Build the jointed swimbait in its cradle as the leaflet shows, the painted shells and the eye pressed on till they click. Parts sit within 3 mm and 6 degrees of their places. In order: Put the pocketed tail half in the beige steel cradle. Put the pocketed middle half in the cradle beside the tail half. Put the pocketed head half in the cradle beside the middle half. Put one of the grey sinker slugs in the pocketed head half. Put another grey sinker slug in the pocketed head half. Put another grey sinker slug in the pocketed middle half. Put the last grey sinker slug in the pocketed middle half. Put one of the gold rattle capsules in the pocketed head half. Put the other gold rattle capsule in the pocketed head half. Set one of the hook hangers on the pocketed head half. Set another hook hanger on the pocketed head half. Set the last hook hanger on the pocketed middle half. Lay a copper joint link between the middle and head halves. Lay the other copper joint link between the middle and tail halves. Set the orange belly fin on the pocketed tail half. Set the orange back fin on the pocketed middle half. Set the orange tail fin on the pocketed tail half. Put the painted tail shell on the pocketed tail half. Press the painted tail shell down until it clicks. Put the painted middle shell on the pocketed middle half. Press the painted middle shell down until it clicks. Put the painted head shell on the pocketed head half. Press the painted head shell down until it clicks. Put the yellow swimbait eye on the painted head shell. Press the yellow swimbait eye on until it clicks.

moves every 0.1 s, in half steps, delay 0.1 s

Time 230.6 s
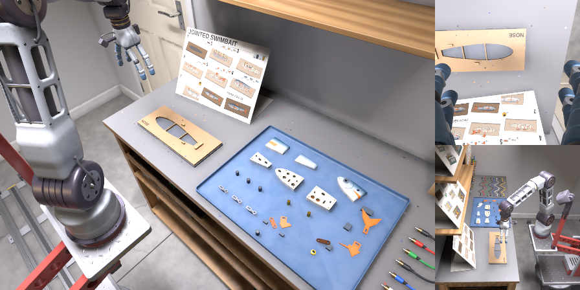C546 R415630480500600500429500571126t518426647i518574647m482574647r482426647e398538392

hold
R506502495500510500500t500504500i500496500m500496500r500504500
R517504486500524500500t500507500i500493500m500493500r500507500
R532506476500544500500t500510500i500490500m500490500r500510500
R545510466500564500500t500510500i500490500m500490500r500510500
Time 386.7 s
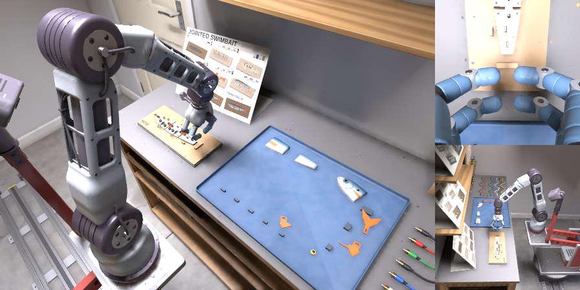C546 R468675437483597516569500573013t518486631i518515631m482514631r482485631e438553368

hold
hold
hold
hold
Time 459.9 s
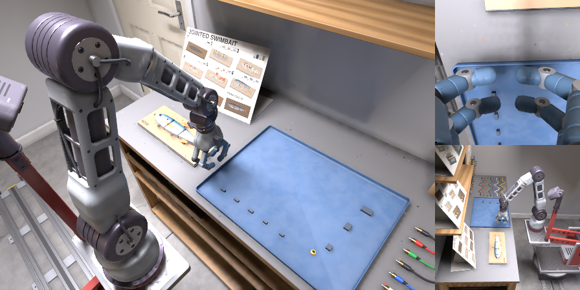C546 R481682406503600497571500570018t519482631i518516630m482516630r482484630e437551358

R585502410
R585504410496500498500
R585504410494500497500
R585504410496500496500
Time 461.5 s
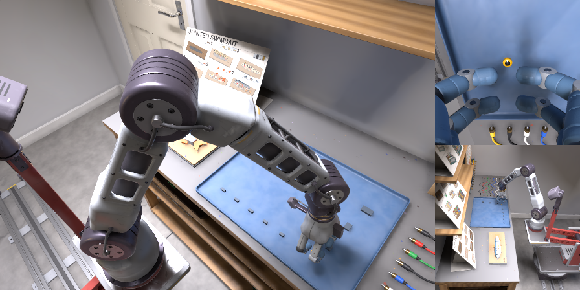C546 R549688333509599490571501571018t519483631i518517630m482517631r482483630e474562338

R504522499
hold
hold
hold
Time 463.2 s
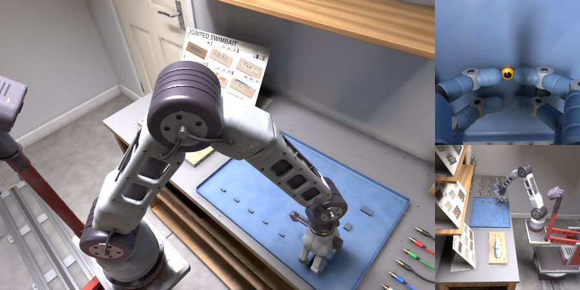C546 R551699331510599490571500571010t519488630i518514630m482511631r482489631e482567338

R500502500m500495500r500505500
Rt500499500i500499500m500498500r500502500
R500500500t500502499i500496499m500498498r500502498
Rt500504499i500494498m500496497r500504497
Ri500495498
Rt500504499i500495498m500496498r500504498
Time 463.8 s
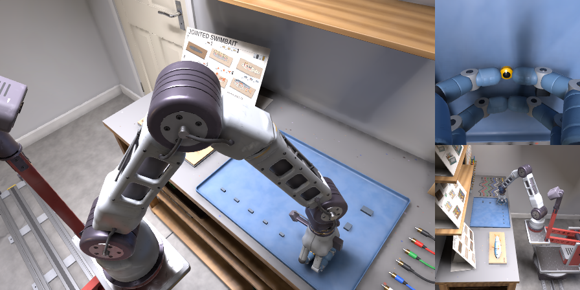C546 R551699331510599490571500571009t519487630i518512630m482507630r482494630e481567338

Rm500496498
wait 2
R500480500
R498456504
R487432518t500504498i500494497m500495498r500505498
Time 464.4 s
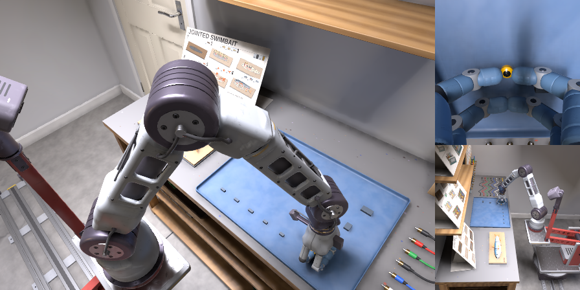C546 R550698331510599490571500571008t519488630i518512630m482506630r482494630e480566338

R469426537
R445444564
R427476586
R421492598
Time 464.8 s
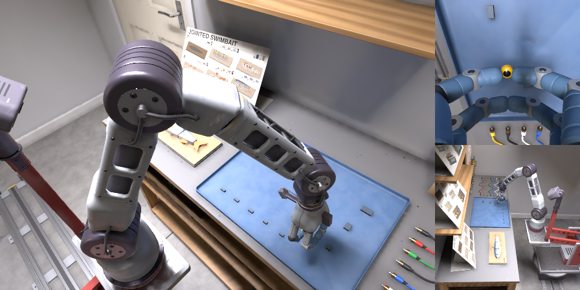C546 R542684342511599490571500571008t519488630i518512630m482506630r482494630e468559341

R420496599
R417496599
R417496599
R417496599
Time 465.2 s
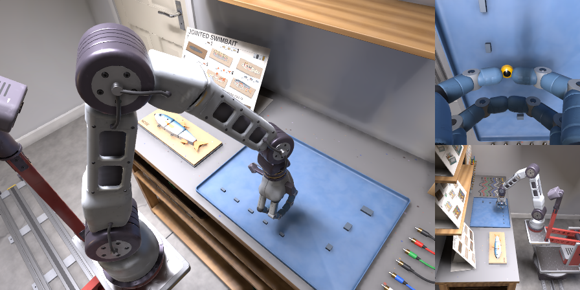C546 R526683361511599490571500571008t519488630i518512630m482506630r482494630e455554348

R418496600
R418496600
R418498600
R418496600
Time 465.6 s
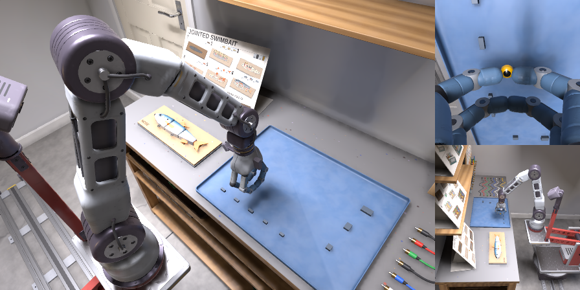C546 R509682382511599489571500571008t519488630i518512630m482506630r482494630e446552354

R418496600
R418496600
R418498600
R418498600
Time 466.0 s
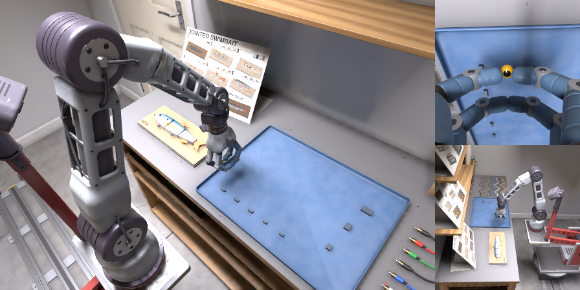C546 R489681406511599490571500571008t519488630i518512630m482506630r482494630e440552360

R418496600
R418496600
R418498600
R417498602500500500500
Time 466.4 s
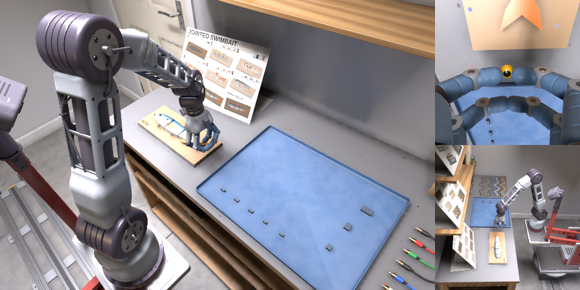C546 R473680424511599490571500571008t519488630i518512630m482506630r482494630e436554369

R418496603
R418496600501500501500
R418498600
R418498600
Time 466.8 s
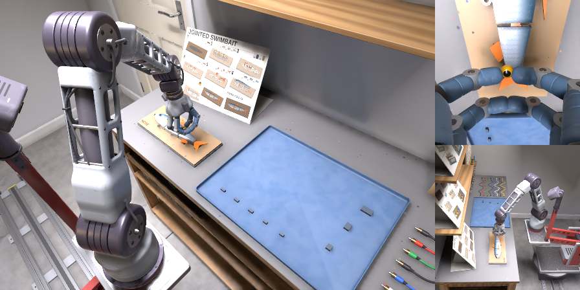C546 R453679448511599489571500571008t519488630i518512630m482506630r482494630e431558381

R418498600
R419496597
R423498593
R435510580
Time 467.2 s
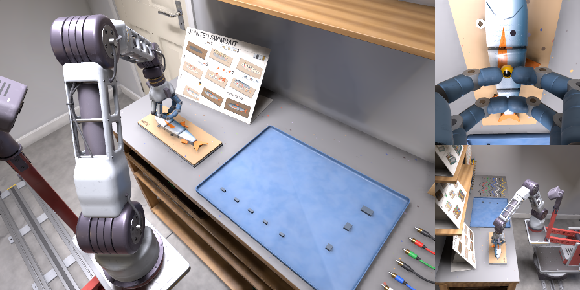C546 R436678470511599489571500571008t519488630i518512630m482506630r482494630e425565395

R448524562
R469532537
R487534518
R498522504
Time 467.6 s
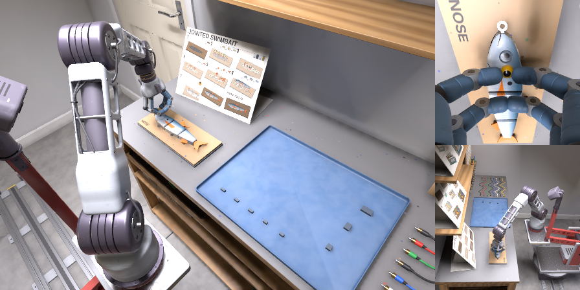C546 R426683481511599489571500571008t519488630i518512630m482506630r482494630e420573406

R500508500
hold
hold
R500506497501500501500
R499514496503498503500
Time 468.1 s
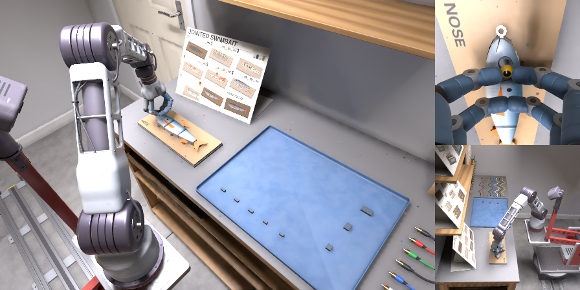C546 R426685481511599490571500571008t519488630i518512630m482506630r482494630e420574407

R500518497
R500518500
R500514500
R500508500
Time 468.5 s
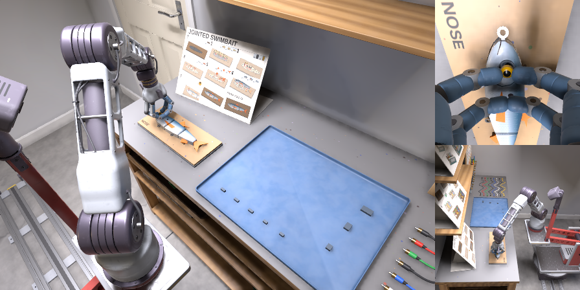C546 R426689481509599491570500571008t519488630i518512630m482506630r482494630e420574408

hold
hold
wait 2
R500504500t500502499i500497499m500497499r500502499
Rt500501500i500499500m500499500r500501500
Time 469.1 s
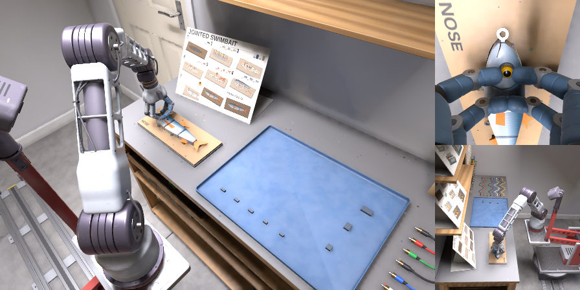C546 R426690481509599491570500571008t519488630i518512630m482506630r482494630e420575408

Rt500499500i500501500m500501500r500499500
R500502500
R500496500t500498500i500502500m500501499r500499499
R500490500t500498500i500502500m500501499r500499499
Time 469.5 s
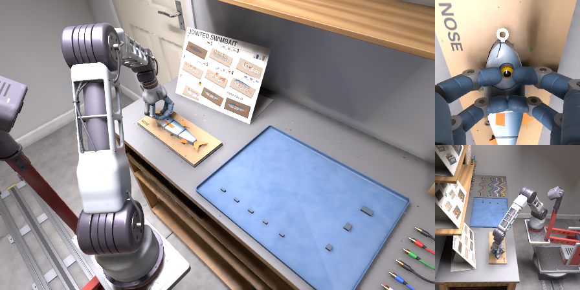C546 R426690481509599491570500571009t519488630i518513630m482507631r482493630e420575408

Rt500495500i500505500m500506500r500494500
Rt500497500i500503500m500508500r500492500
Rt500499501m500507501r500493501
Ri500499500
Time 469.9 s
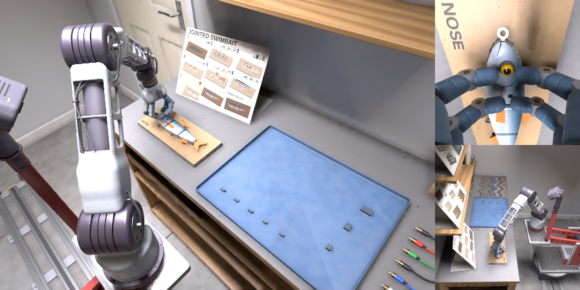C546 R426689481509599491570500571016t519484630i518516630m482510630r482490630e420574408

Rt500504500m500498500r500502500
Rt500507500i500495500m500495500r500505500
hold
Rt500504500i500495500m500495500r500505500
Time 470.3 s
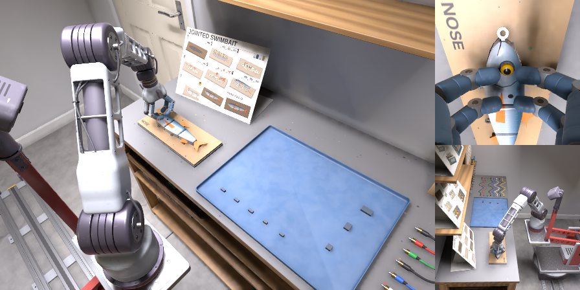C546 R426689481509599491570500571012t519487631i518515630m482513630r482487630e420574408

Rt500498500i500495500m500495500r500505500
Ri500495500m500495500r500505500
Ri500495500m500495500r500505500
Ri500495500
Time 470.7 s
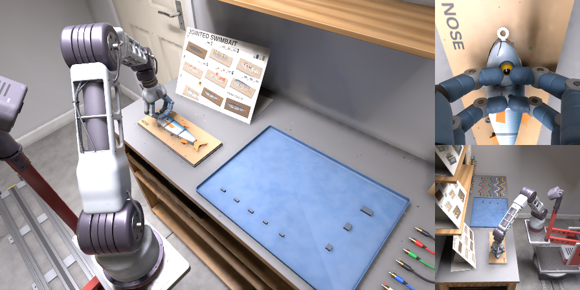C546 R426689481509599491570500571005t519488631i518509630m482507631r482493630e420574408

Rt500502500i500499500m500498499r500502499
R500498500t500505498i500496497m500495496r500505496
Rm500494496r500506496
R500502500t500504498i500496498
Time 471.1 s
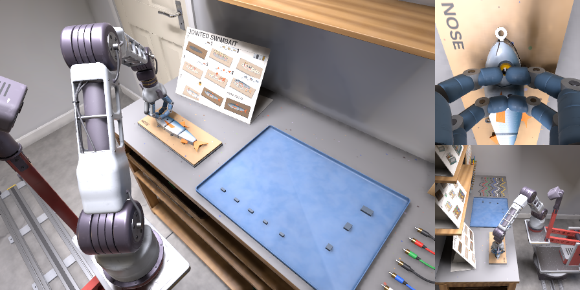C546 R426688481509599491570500571002t519488631i518506630m482506631r482494631e420574408

R500508500m500494497r500506497
R500514500
R500518500
R501522499
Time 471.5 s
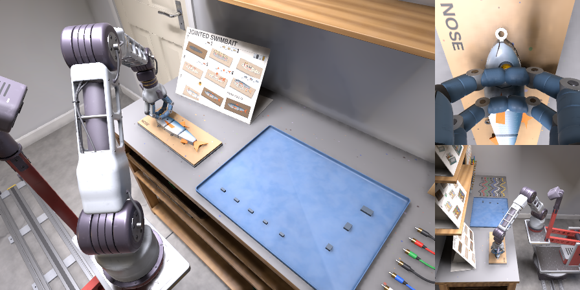C546 R426689481509599491570500571000t519492628i518504628m482506630r482494630e420574408

R501522499
R501522499
R501522499
hold
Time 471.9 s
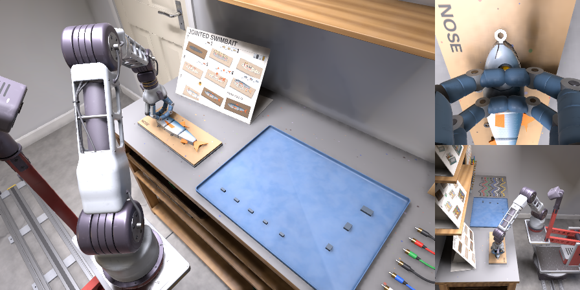C546 R426690481509599492570499572000t519492626i518504626m482506630r482494630e421575408

hold
R500510497
R500500497
R501490499
